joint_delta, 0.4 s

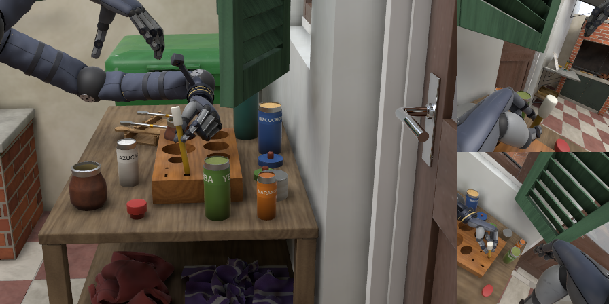R joints 110 40 -77 114 79 -97 72, 495 -119 1082, 0 0 -100, 100 0 0, 96, tips 15 -12 123, 21 106 124, 4 106 125, -13 107 122, -28 104 102. L joints 54 18 -44 59 114 -69 -16, 588 -12 871, -52 -68 -51, -69 69 -22, 2, tips 15 -34 124, 16 -56 126, 6 -45 64, -10 -42 58, -22 -41 52. Torso joints 586. Base. Camera 660 -1322 1321, 2 94 -35, 100 -3 -1

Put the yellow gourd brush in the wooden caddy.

Rt500500500 L492505502507501500500498t501492498i502509497m500500500r500500500l500500500 B500500500
